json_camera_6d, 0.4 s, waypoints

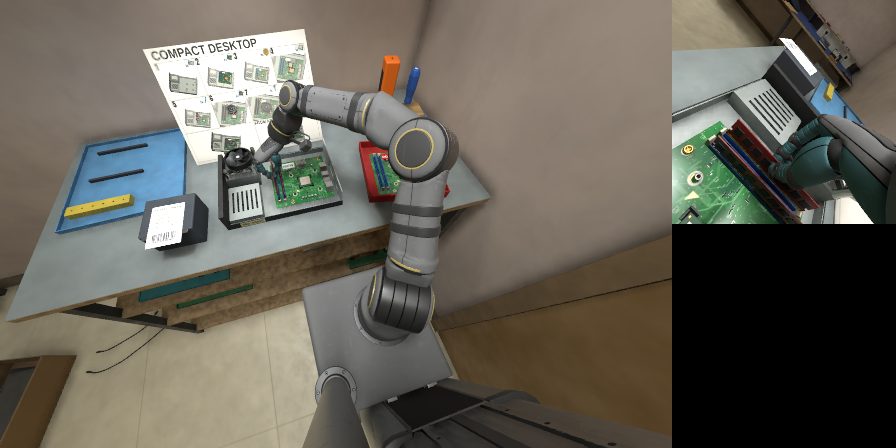R -179 -138 636, 2 51 86, -94 29 -16, 0, tips 13 34 104, 17 43 105, 2 43 104. Base. Camera 534, 0 -50 -86
{"arm": {"position": [-0.179, -0.138, 0.636], "rotation": [0.332, 0.806, -0.490, -0.943, 0.292, -0.157], "gripper": 0.000, "thumb": [0.013, 0.034, 0.104], "index": [0.017, 0.043, 0.105], "middle": [0.002, 0.043, 0.104]}, "base": [0.000, 0.000, 0.000]}

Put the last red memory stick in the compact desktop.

{"arm": {"position": [-0.179, -0.133, 0.646], "rotation": [0.332, 0.806, -0.490, -0.943, 0.293, -0.157], "gripper": 0.000, "thumb": [0.015, 0.052, 0.096], "index": [0.016, 0.031, 0.099], "middle": [0.003, 0.038, 0.101]}, "base": [0.000, 0.000, 0.000]}
